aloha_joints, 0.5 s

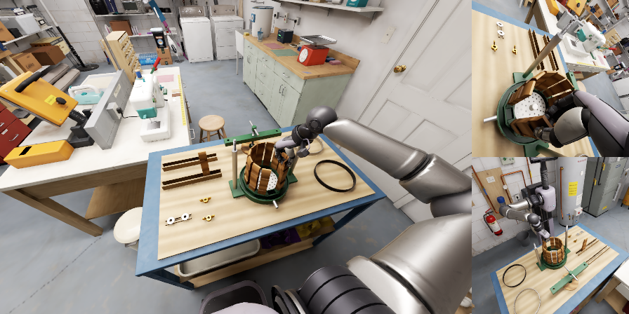R joints 144 80 44 110 -78 -70 -5, 438 -287 1071, -21 -12 -97, 83 50 -24, 6, tips 13 20 105, 18 39 101, 4 38 99, -8 34 56. Torso joints 827. Base. Head -16 47. Camera 127 -24 1499, 65 -18 -73, -27 -96 0
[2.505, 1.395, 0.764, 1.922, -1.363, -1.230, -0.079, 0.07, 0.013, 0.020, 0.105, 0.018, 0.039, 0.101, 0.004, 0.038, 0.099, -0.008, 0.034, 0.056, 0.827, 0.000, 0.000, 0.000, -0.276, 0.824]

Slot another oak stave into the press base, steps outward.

[2.476, 1.381, 0.761, 1.870, -1.289, -1.214, -0.233, 0.00, 0.014, 0.028, 0.103, 0.017, 0.037, 0.100, 0.004, 0.034, 0.097, -0.008, 0.035, 0.055, 0.827, 0.000, 0.000, 0.000, -0.276, 0.824]
